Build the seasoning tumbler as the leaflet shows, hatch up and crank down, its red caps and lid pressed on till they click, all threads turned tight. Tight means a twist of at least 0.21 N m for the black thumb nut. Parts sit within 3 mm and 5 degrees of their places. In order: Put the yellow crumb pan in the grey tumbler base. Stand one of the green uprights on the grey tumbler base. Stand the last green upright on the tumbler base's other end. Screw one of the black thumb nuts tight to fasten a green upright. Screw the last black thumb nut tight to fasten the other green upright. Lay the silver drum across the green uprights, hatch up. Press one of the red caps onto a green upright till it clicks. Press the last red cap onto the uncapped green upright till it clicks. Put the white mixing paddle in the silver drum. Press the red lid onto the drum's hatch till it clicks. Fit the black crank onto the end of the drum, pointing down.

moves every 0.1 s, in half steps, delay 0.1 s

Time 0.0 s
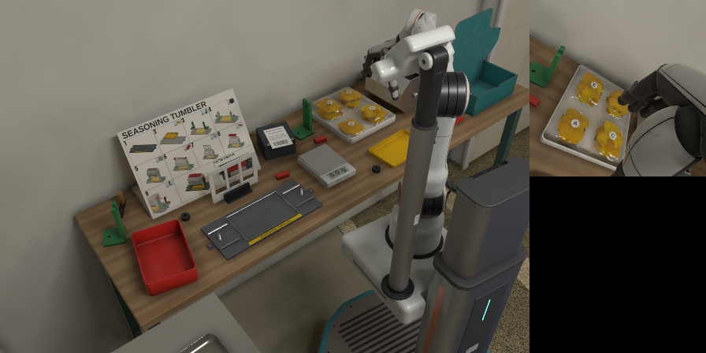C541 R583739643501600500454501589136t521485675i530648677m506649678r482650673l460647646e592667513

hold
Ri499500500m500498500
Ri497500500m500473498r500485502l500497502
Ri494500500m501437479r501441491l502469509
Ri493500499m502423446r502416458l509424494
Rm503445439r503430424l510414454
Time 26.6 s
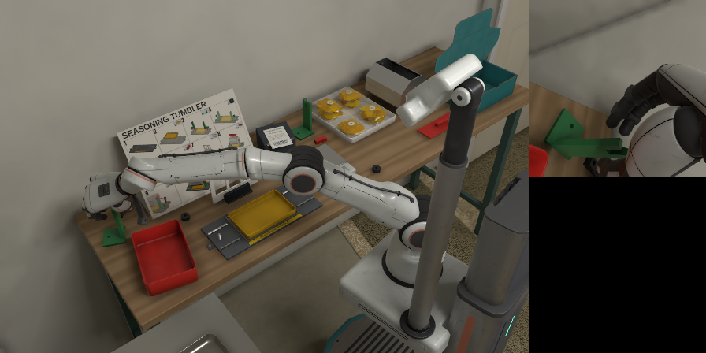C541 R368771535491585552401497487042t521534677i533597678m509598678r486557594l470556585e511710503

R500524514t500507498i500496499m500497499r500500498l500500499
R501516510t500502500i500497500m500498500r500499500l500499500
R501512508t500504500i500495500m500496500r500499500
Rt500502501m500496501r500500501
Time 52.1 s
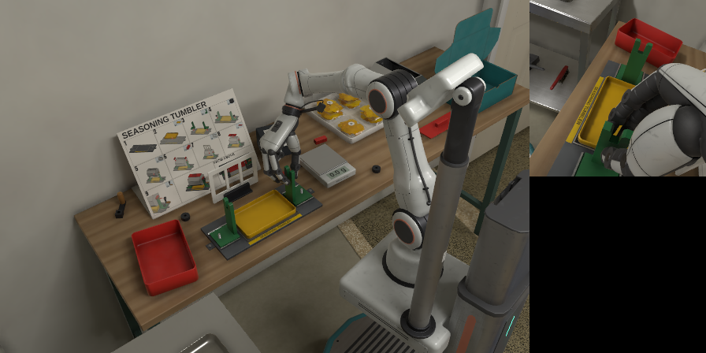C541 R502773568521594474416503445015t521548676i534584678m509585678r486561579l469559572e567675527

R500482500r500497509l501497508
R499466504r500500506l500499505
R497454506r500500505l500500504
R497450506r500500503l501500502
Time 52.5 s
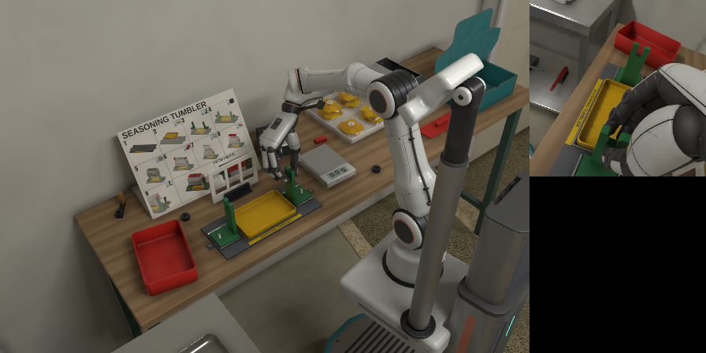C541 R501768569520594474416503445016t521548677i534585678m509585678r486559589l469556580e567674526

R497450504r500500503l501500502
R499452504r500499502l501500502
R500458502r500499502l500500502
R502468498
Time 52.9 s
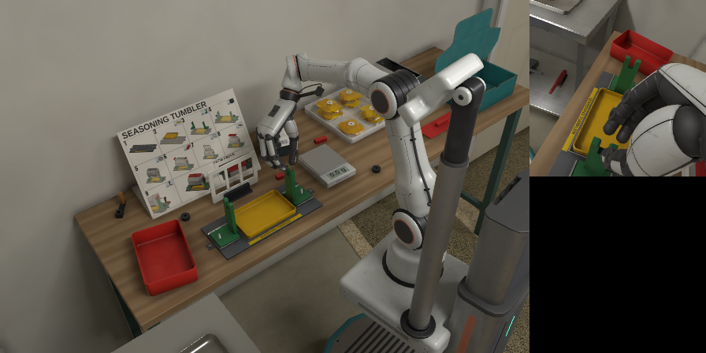C541 R500758570520594474416503445016t521548677i534585678m509585678r486558592l469556583e568673525

R502482498r500499501l501499501
R502492498l501499501
R502498500
hold
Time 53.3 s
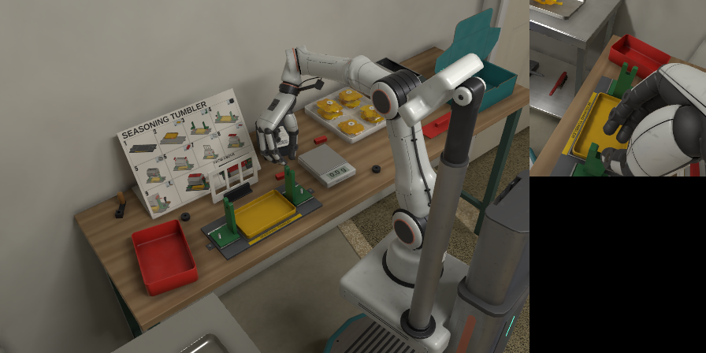C541 R500754570521594474416503445016t521548677i534585678m509585678r486557594l470555585e568673525

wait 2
Rt501498500i500504501m500499499
Rt500485503i499519504m499490492
Rt500463504i497540504m499475465
Rt500448500i493551499m500476443
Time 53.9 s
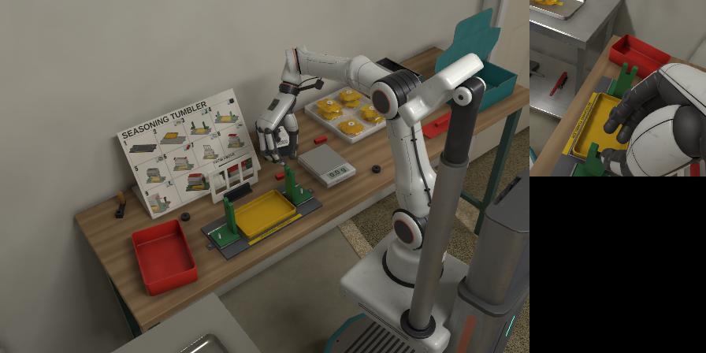C541 R500754570521594474416503445027t521539679i534597681m508578672r486557594l470555585e568673525

Rt501453495i494543494m501491444
Ri492524494m501500467
Rt500487497i493509497
Ri495502499m501500495
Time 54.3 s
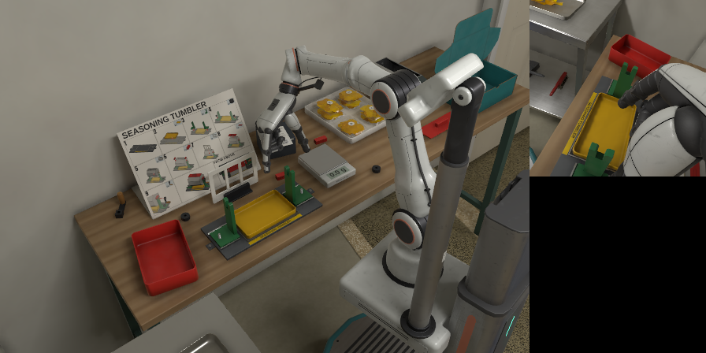C541 R500754570521594474416503445094t522489676i526646677m508561611r486557594l470555585e568673525

hold
hold
R471490494505506507500t500511502i500497501
R442482487510512513500t500516502i500493501
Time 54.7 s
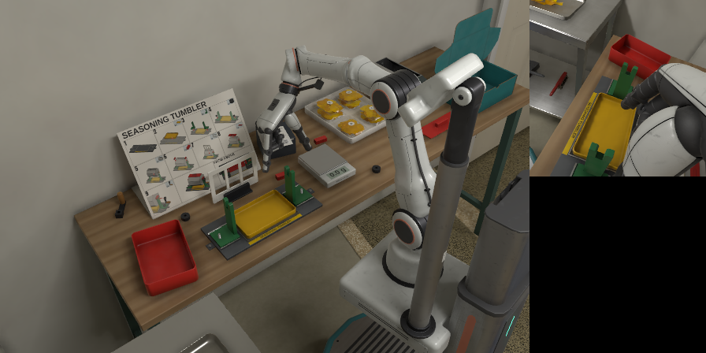C541 R500754570520594474416503446097t521484675i521644678m509561606r486557594l470555585e568673524

R429482481517518520500t500515501i500489500
R427492481522522529500t500510500i500491500
R425498481523526535500t500510499i500495498
R425504481521528538500t500511500i500494499
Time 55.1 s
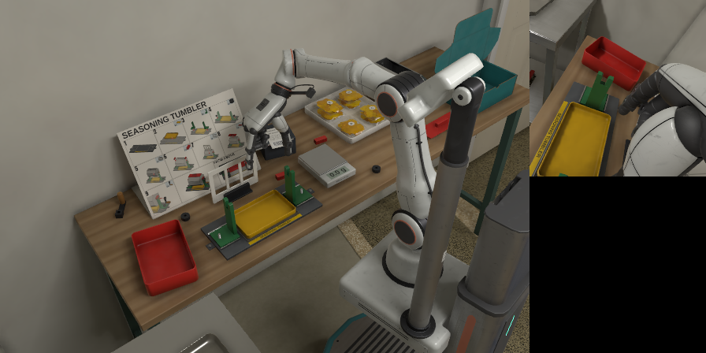C541 R482752567501599485410495458073t521502677i521632679m509561606r486557594l470555585e573670515

R419510480517532536500t500512500i500490500
R415516481512536533500t500512500i500488500
R407522482507540521500t500510500i500489500
R403526482501540510500t500509500i500489500
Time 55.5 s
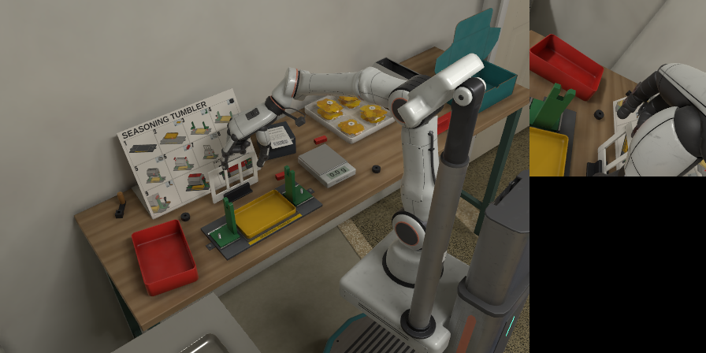C541 R462755564478597497405477479052t521517677i521620678m509561606r486557594l470555585e576668507

R411528485498536500500t501500500i500498500m500500499
R428526489495530495500t501510499i501489499m500500497r500501498l500500498
R440520491495526493500t500501500i500496500m499500500r499500500l501500500
R448520490497522492500t500506499i501492499m500500499r500500499l500500499
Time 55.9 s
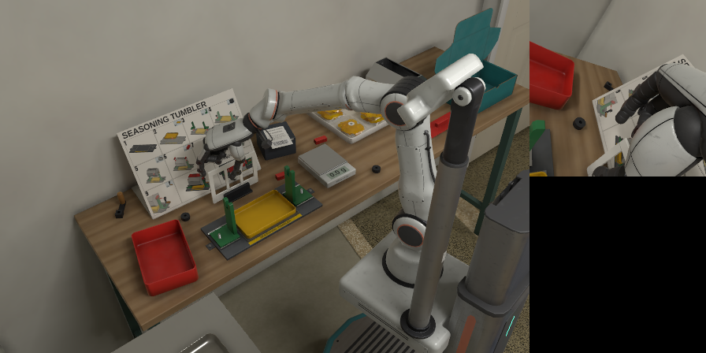C541 R444762561481598499402481504039t522525676i522609678m509561604r486557593l470555584e568670510

R453520492499518490500t499498500i499501500m500500501r500500501l500500501
R453522494498516488500
R451524494498516488500
R453530492500516488500
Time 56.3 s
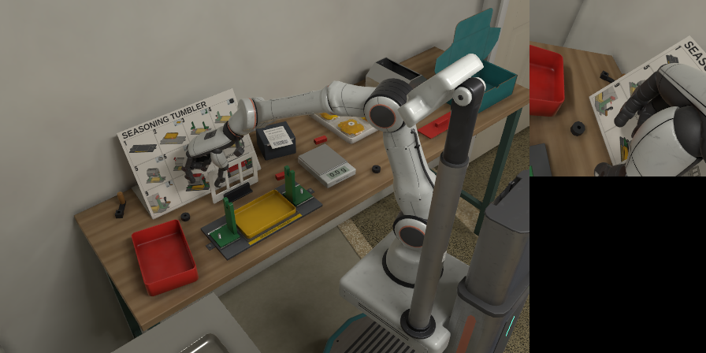C541 R435766560489599499402489517038t521526676i521608678m509561605r486557593l470555584e561672512

R453534492500516488500
R453536492501516490500
R459536493503512494500
R469534494504508498500
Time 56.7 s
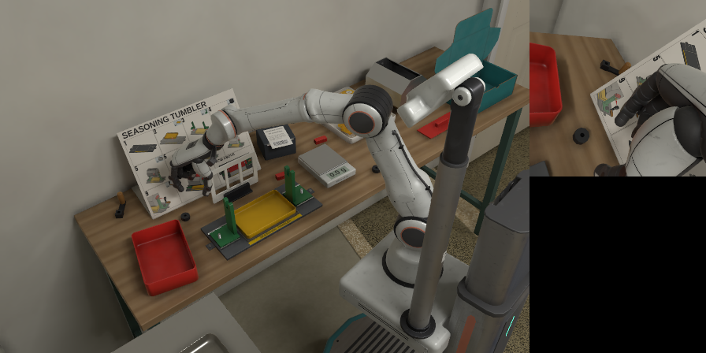C541 R423775558500600499404500530039t521525676i521608678m509561605r486557594l470555584e546679515

R483520496502506500500
hold
hold
hold
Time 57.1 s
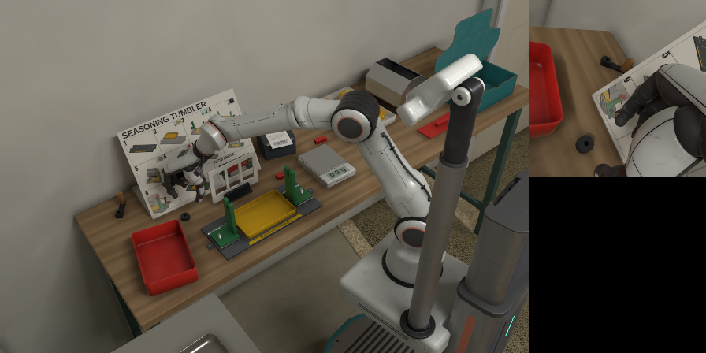C541 R420779558501600500406501533039t521525676i521608678m509561605r486557594l470555584e543680515

hold
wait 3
R504498501
hold
hold
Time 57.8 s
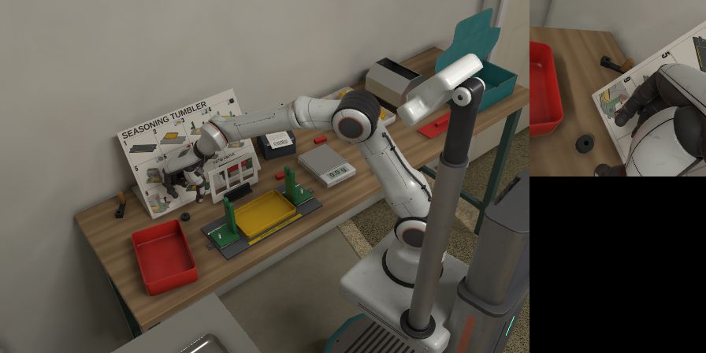C541 R420779558501600500406500533039t521525676i521608678m509561605r486557594l470555584e543680515

R502496500
R497506494t500505500i500495500
R488522483i500490500
R483538480t500505500i500496500
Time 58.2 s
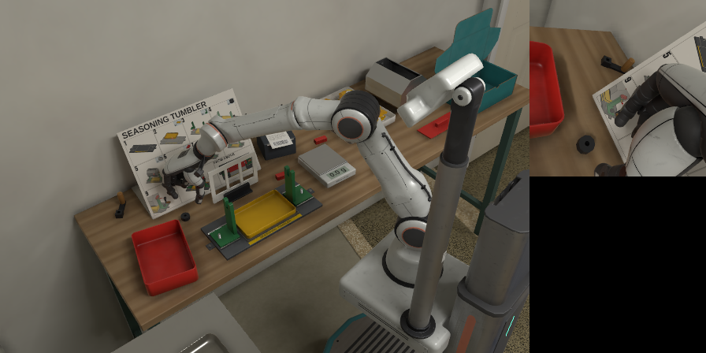C541 R418781556500600500405500533033t521528676i521604678m509561605r486557594l470555584e542681515

R488546485t500504500i500496500
R495544491t500504500i500497500
R501540494
R502530498i500497500
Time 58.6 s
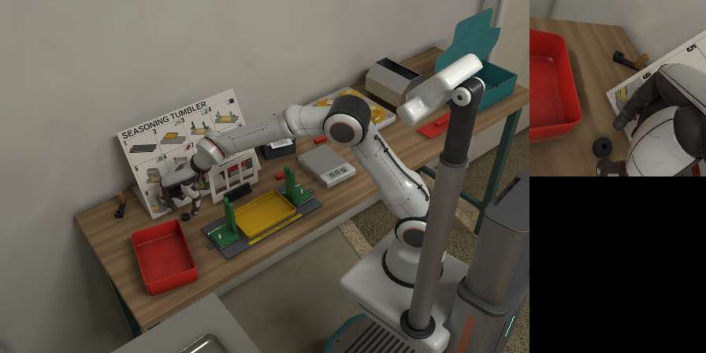C541 R416791554501600500405501533026t521533676i521600678m509561605r486557594l470555584e538684515

R502522500t501512498i501488498m500501497r500500497l501501498
R502512500t500501500i500498500m500501500r500500501l501500500
Rt501510498i501489498m500500498r500500498l500500498
Rt500495501i499506501m500500502r500500502l500499501
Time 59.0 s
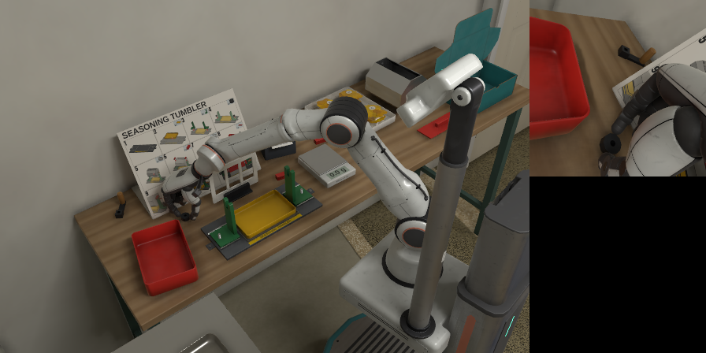C541 R416795554501600500405500533018t522538676i522594677m509562604r486557593l470556584e536685516

Rt500496501r500500501l500500501
hold
R504500499t500501500i500498500
R502504500t501509498i501490498m500500498r500500498l500500498
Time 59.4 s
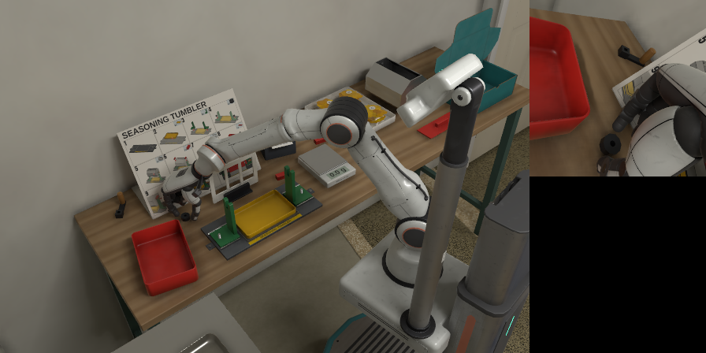C541 R416795554500600500405500533023t521535676i522598678m509562605r486557594l470555585e537685515

R502506500t500504500i500497500m499500500r500500499l501500500
R502506502t500511498i501491498m500500497r500500497l501500498
R504506501t499496501i499505501m500500502r500500501l500500501
R502498500l500500501
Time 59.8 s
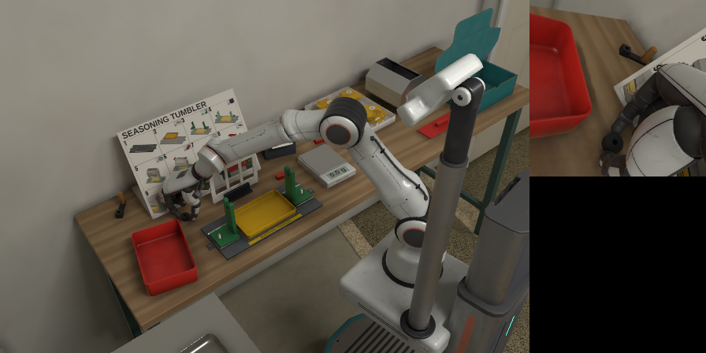C541 R416796554500600500405500533012t522543675i522591677m509562603r486557592l470556583e536685516

Rt500493501i499506501
R502498500t500496501i499505501
hold
Rt500500501
Rt500501500
Rt500503499i499500500
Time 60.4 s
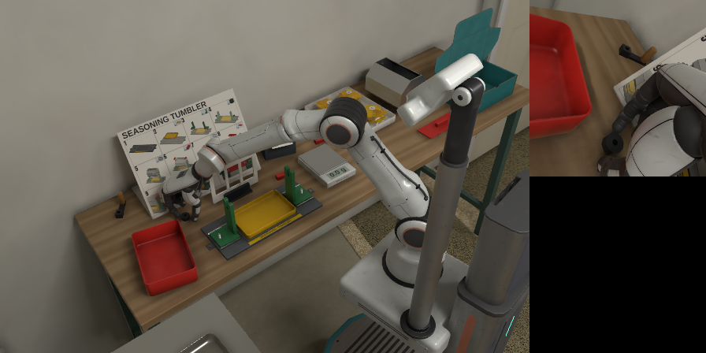C541 R416796554500600500405500533022t521536677i521597678m509562606r486557593l470555584e536685516

Rt500507500i500495500
Rt500505500
Rt500504500i500494500
Rt500505500i500493500
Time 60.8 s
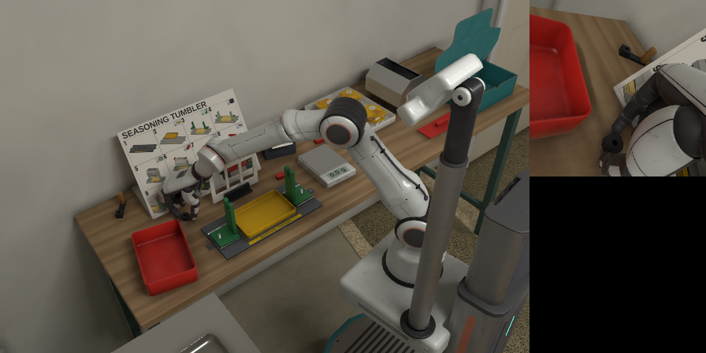C541 R416796554500600500405500533015t521542677i521594678m509562606r486557593l470555584e536685516

Ri500493500
Rt500501500i500496500
Rt500503499i501494498m500500499
Rt501509497i502490496m500500496r500500496l500501497
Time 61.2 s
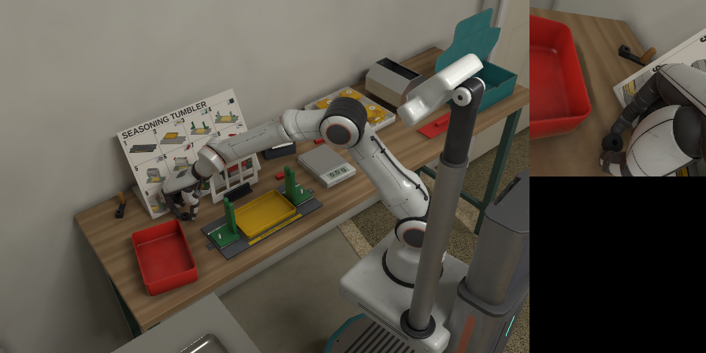C541 R416796554500600500405500533012t521543677i521591679m509562606r486557593l470555584e536685516

Rt501513496i502487496m500499495l501501496
Rm500500495r500500496
Rm500500495r500500496l501501496
Rt502513497m500500495r500500496
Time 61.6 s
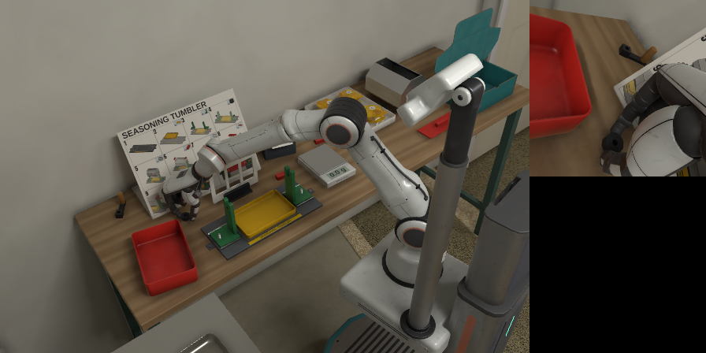C541 R416796554500600500405500533010t521544676i522588678m509562599r486557589l470557580e536685516

Rm500500496r500501496l500501497
Rm500500496r500501496l500501497
R504498499t503513497m500500496r500501496l500501497
R504486499498502500500m500500496r499501496l500501497
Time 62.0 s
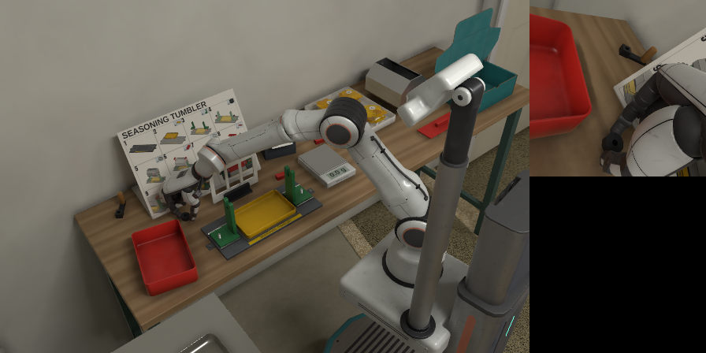C541 R416796554500600500405500533010t521544676i522589678m510562594r486558583l470558576e536685516

R502470502496506501500m500500496r499501497l500501497
R497454504486520502500
R493448507476534501500m500502498r500502498
R487452510470544500500
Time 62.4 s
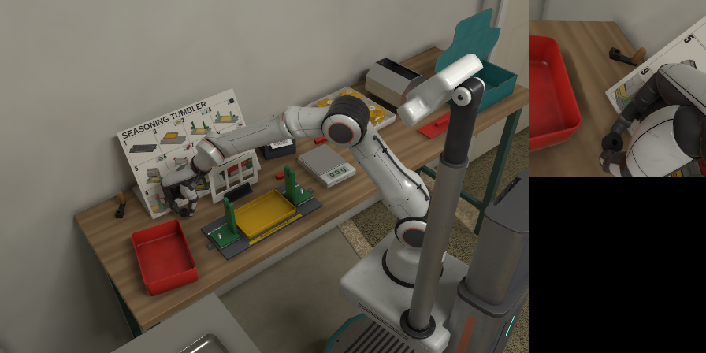C541 R415788554499599490411504546010t521544677i522589678m510563590r486559580l469559573e538684516

R481456510466550498500
R477464509463552497500
R477468509465552496500
R477474507469552496500
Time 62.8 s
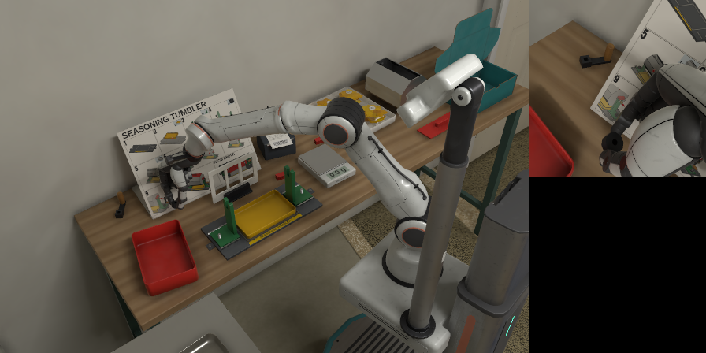C541 R410781555493594468432519571011t521544677i522589678m510564589r486560580l469559573e535686517

R476476505469552496500
R476480501469554494500
R478482501471554494500
R479482495473554493500
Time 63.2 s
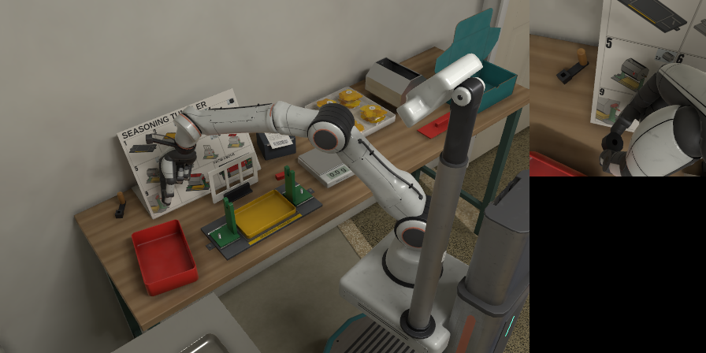C541 R404776555479585452466540585011t521544677i522589678m510564589r486560580l469559573e529692520

R485482490473556491500
R494484481472556489500
R503488475474554487500
R515490472476554485500
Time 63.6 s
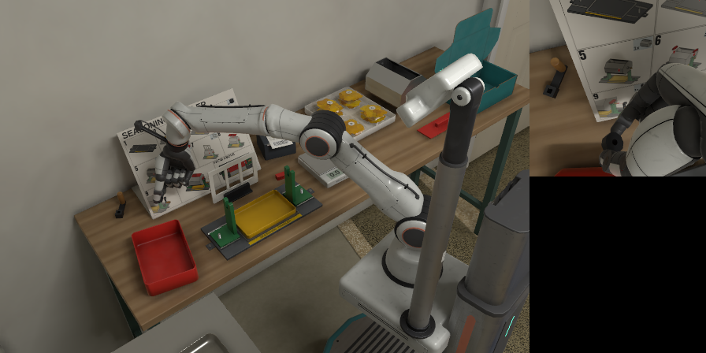C541 R400772551461576448512560579011t521544677i522589678m510564589r486560580l469559573e523698520

R523492473476552483500
R527494474477554481500
R527496474479554478500
R527496474481554478500
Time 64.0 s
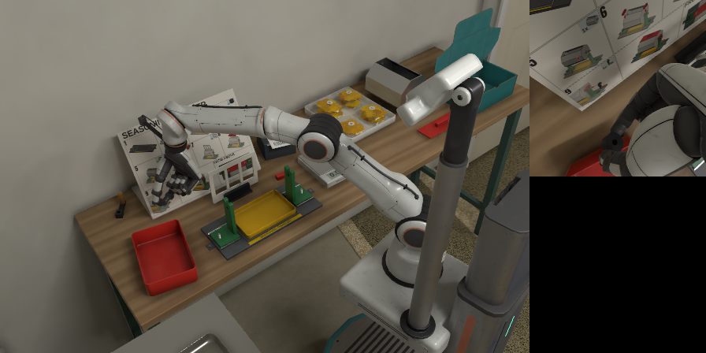C541 R404771547451574454546567559011t521544677i522589678m510564589r486560580l469559573e522698519

R531498476483554478500
R531498476485554478500
R531496476487556475500
R531496476489556475500
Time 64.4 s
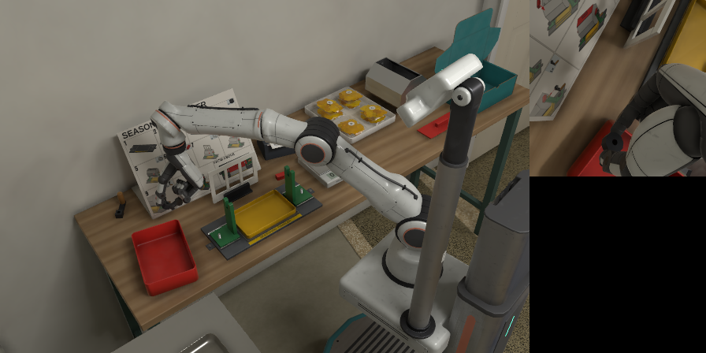C541 R409770542446578468575562524011t521544677i522589678m510564589r486560580l469559573e521700518

R531498476491554475500
R531498476491556475500
R531496478493556475500
R533498478493556473500
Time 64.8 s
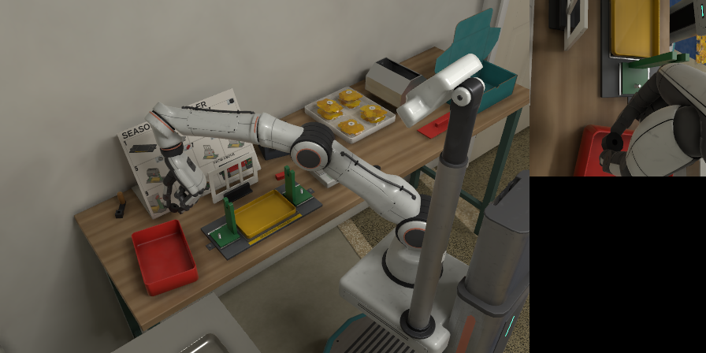C541 R416770538452587489587545479011t522544677i522589678m510564589r486560580l469559573e517704517

R535498477493554473500
R538498479494554470500
R540498481496552470500
R552504477496546468500
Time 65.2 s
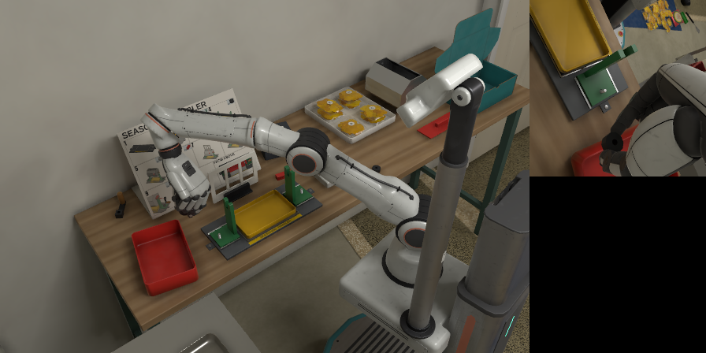C541 R425770534470595503578526443011t522544677i522589678m510564589r486560580l469559573e514708518

R565508476496534466500
R571520475494518470500
R570534479493506475500
R555544485493500479500
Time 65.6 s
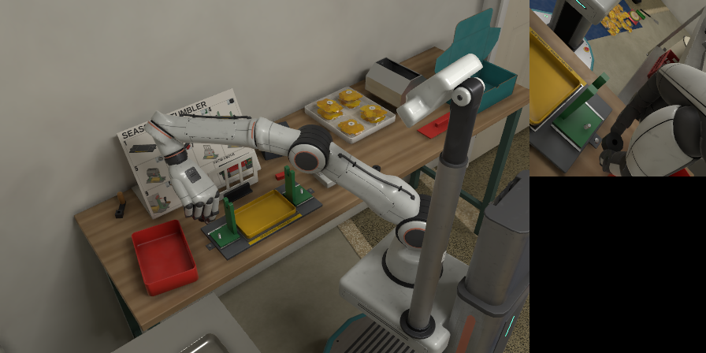C541 R438774529490599504570510429011t522544677i522589678m510564589r486560580l469559573e516705518

R533546492494500485500
R516542496495500491500
R508530499497498494500
R506516499
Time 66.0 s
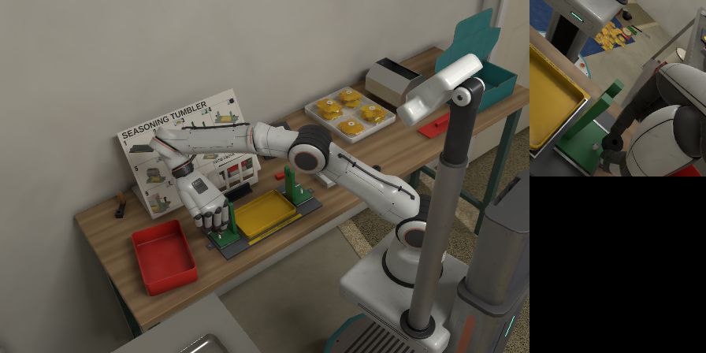C541 R444783528500600501570500429011t522544677i522589678m510564589r486560580l469559573e516706518

hold
R502498500
R502498500
hold
R504500501
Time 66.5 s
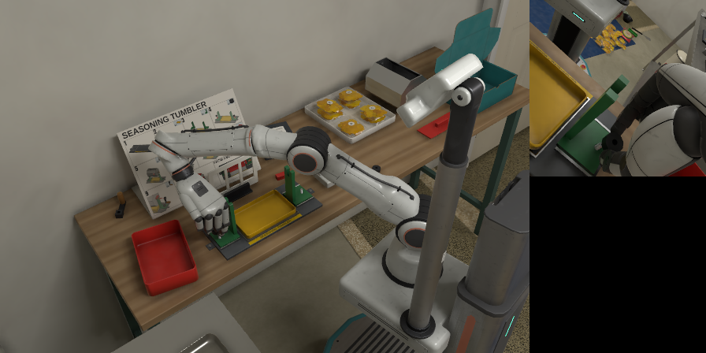C541 R444785527501600500571500430011t522544677i522589678m510564589r486560580l469559573e515707518

R508502503
R509502505
R509502505
R506506503
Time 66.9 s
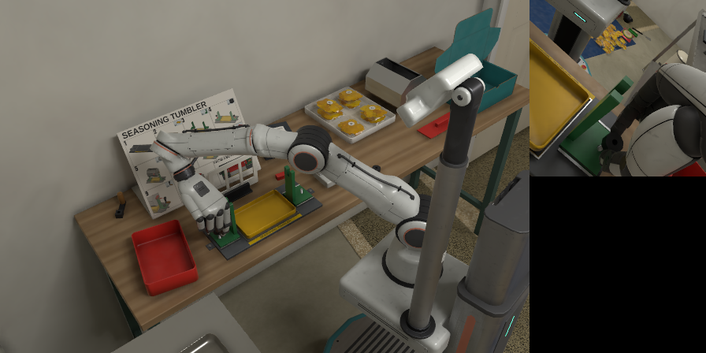C541 R446786528501600500571500430011t522544677i522589678m510564589r486560580l469559573e516706518

R504508501
R504508499500502500500
R504508499
R502508500
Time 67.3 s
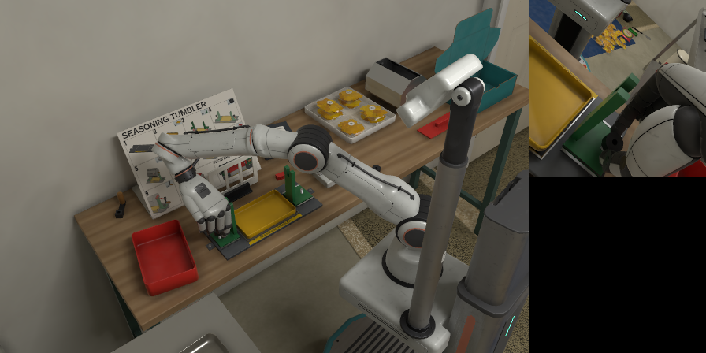C541 R446788529501600500570500429011t522544677i522589678m510564589r486560580l469559573e516706518

R502508500
R502508500
R502508500
hold
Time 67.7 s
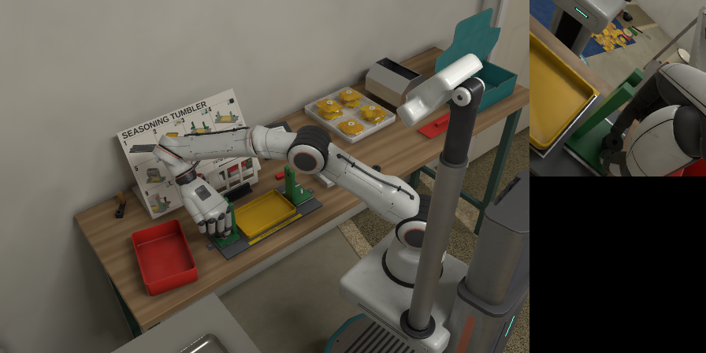C541 R446790529501600500570500429010t522545676i522589678m510564589r486560580l469559573e516707519

R502498500
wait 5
Rt503512497i502489497r499501499
Rt501506499i500495499r500501500
Rt499500500i499500500r500499500
Rt500499500i500501500r500499500
Rt500498500i500501500
Rt500498500i500502500
Rt500497500i500503500
hold
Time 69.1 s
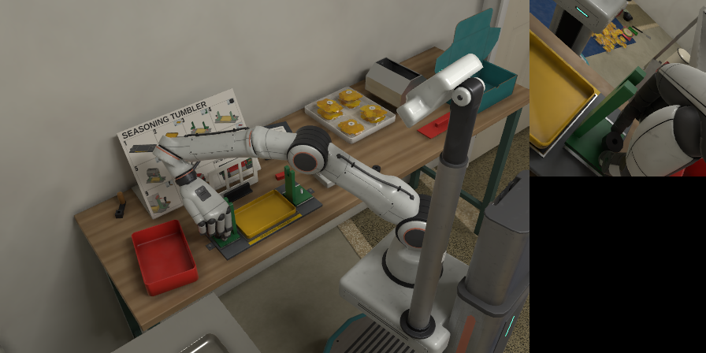C541 R446790528501600500570500429015t521542677i521592679m510564589r486560580l469559573e516707519

Rt500498500m500498504r500499505l501498503
Rm500499505l501496505
Ri500499500m499498510r500496506l501498507
R509498505504500498500m499500507r500499508l500499504
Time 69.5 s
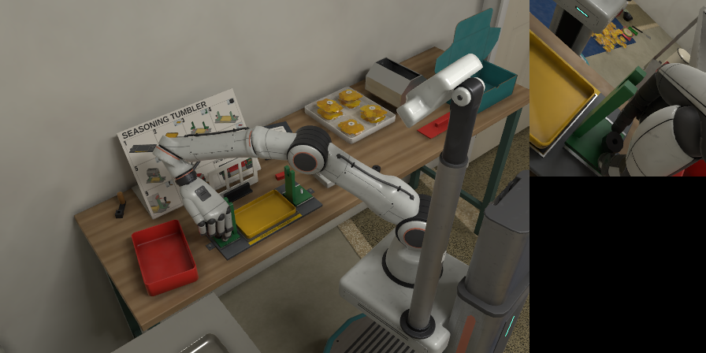C541 R446790528501600500570500429017t521540677i522594679m510563594r486558584l469556577e516707519

R513500510509500493500l500500503
R506502513511500489500m500500503r500501505l500500502
R488500518511500489500m500500503r500500503l501500502
R481500508507500493500m500500503l501500502
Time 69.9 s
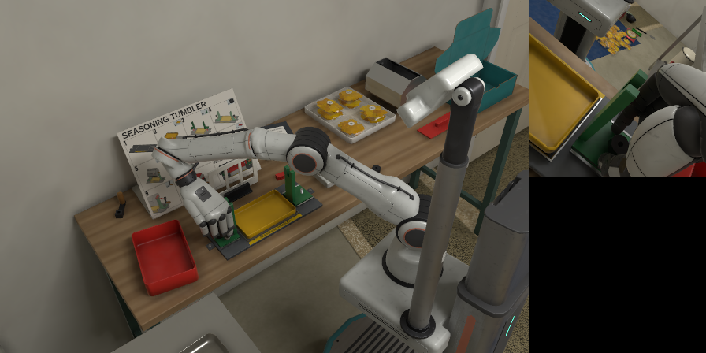C541 R447790531505600505570500429017t521540677i522594679m509562600r486557591l469556581e514709518

R480500488504500498500m500500503l501500503
R477500481i499494498m500500503r500500501
R472500483i499492498l500500502
R490500483i500490498
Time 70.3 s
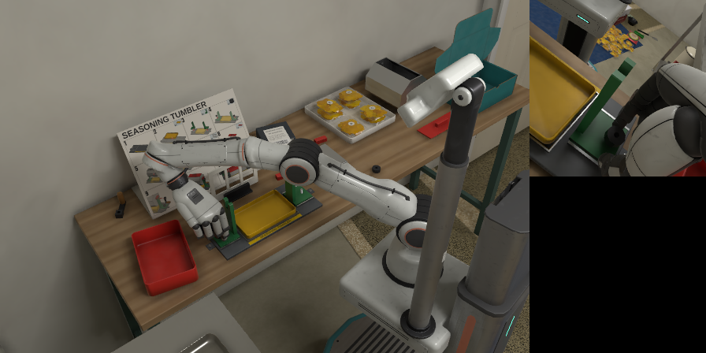C541 R442791529509599509570500429020t521540677i521600679m509562604r486557594l470556584e508720517

R521498475i501490498
R539496473i501493498
R535496490i500499500
R526496511i500503501
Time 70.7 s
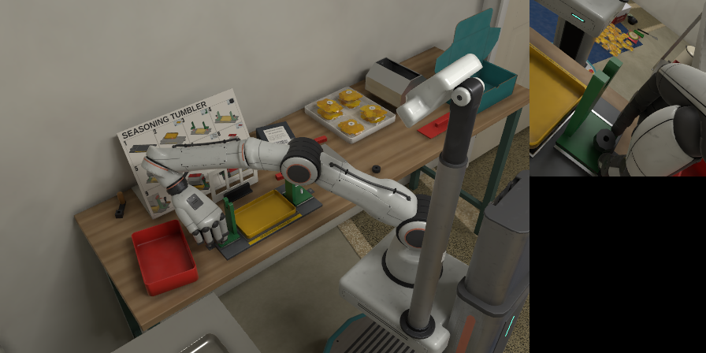C541 R446791525509599510571501429018t520536677i522590677m509562605r486557594l469556585e513709515

R525498519
R525498519t504507499
R500500528t505509498
R472498534t504510498
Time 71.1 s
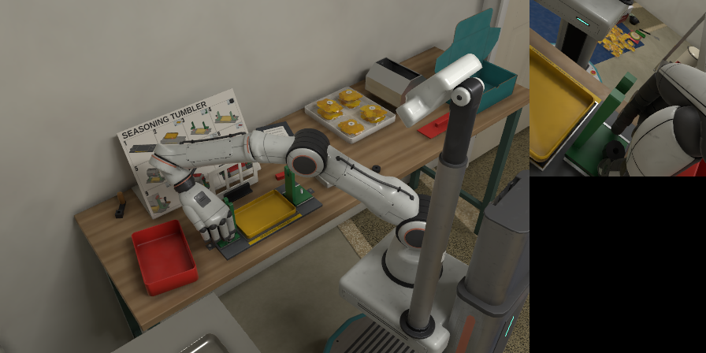C541 R449791528508599509571501429021t520535677i522593678m509562605r486557594l469556585e514708517

R468500514t501503499
R476502489t499499501
R473500481t499497501i499495499
R474500485i499493499
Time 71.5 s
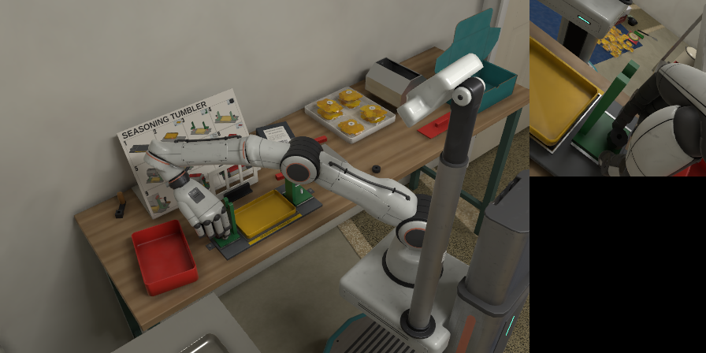C541 R443791530509599508570499429018t522541676i522599679m509562605r486557594l469556585e509718517

R500500482i500492498
R531498474i501492498
R539494477i500495499
R530496498i500500501
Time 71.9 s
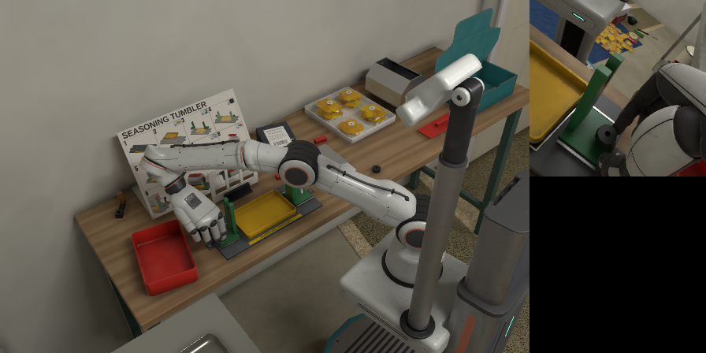C541 R444791526509599509570500429016t522540677i522592677m509562605r486557594l469556585e511714515

R524498515i500502501
R527498521t503506499
R517498522t505508499
R486498532t505510499
